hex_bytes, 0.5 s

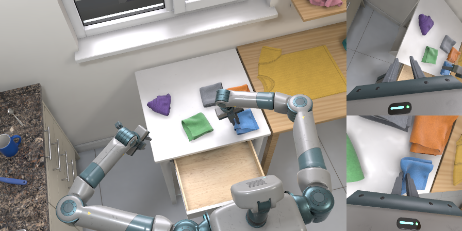R 181 1733 1008, 28 96 6, 94 -28 21, 13. L -256 1575 826, 16 91 39, 64 -40 66, 40. Base. Camera 2536, -7 85 52, 100 8 0

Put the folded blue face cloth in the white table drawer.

7F38807228167FE800EE7800800800800800800B0C800800800
